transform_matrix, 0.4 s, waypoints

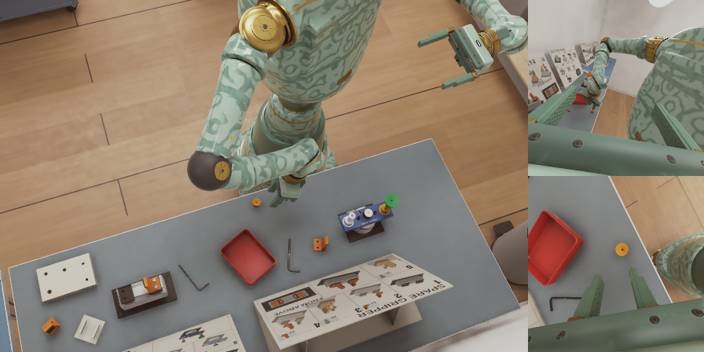R 230 -347 962, -11 -34 -93, -77 62 -13, 38. L 326 65 1299, -37 -93 -7, -93 36 9, 110. Base. Camera 530 -770 2288, -25 31 -92, 69 72 5
right matrix: -0.625 -0.773 -0.109 0.230 -0.708 0.620 -0.338 -0.347 0.329 -0.134 -0.935 0.962; gripper: 0.038
left matrix: 0.057 -0.928 -0.367 0.326 -0.097 0.361 -0.927 0.065 0.994 0.088 -0.069 1.299; gripper: 0.110
base: 0.000 0.000 0.000

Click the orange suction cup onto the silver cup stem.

right matrix: -0.295 -0.942 -0.160 0.200 -0.821 0.336 -0.462 -0.372 0.489 -0.005 -0.872 0.938
